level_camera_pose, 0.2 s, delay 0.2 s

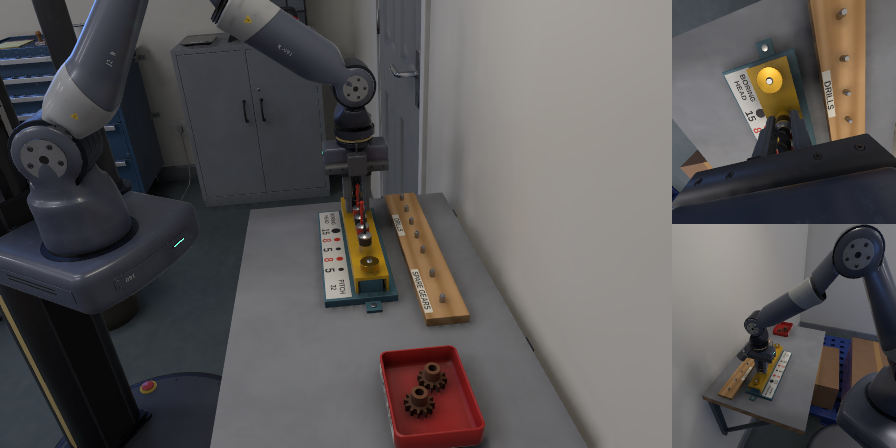R 11 434 820, -1 100 0, 100 1 7, 20. Base. Camera 502, -3 50 87, 100 7 0
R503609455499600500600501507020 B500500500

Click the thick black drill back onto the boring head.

R503611455499600500600501507000
